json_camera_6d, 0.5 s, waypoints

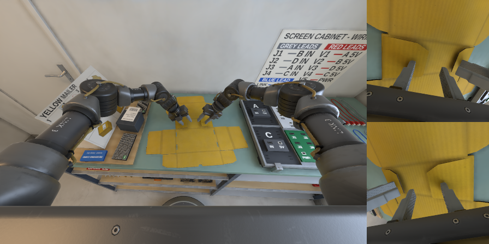R 124 -8 785, -49 56 66, 87 25 43, 50. L 18 -2 781, 49 51 71, 87 -35 -35, 49. Base. Head 0 52. Camera 650, 0 -62 -79
{"right": {"position": [0.124, -0.008, 0.785], "rotation": [-0.075, -0.789, 0.610, 0.866, 0.252, 0.432], "gripper": 0.050}, "left": {"position": [0.018, -0.002, 0.781], "rotation": [-0.069, -0.786, 0.615, 0.867, -0.352, -0.353], "gripper": 0.049}, "base": [0.000, 0.000, 0.000], "head": [-0.001, 0.908]}

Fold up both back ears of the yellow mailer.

{"right": {"position": [0.135, -0.038, 0.748], "rotation": [-0.076, -0.789, 0.610, 0.903, 0.206, 0.378], "gripper": 0.055}, "left": {"position": [0.007, -0.030, 0.744], "rotation": [-0.068, -0.786, 0.615, 0.904, -0.310, -0.296], "gripper": 0.055}, "base": [0.000, 0.000, 0.000], "head": [-0.002, 0.907]}
